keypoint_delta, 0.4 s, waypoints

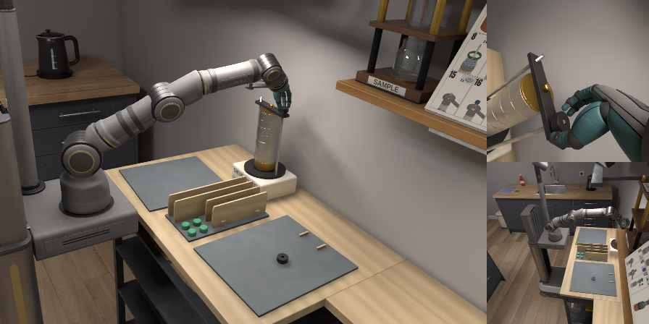R 173 492 1430, 25 96 12, 36 -21 91, 38, tips 13 14 105, 20 64 105, 5 64 105. Base. Camera 1663, 4 44 90, 100 -8 0

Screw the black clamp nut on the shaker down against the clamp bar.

R501500499500499508495502493t500505500i500496500m500495500 B500500500
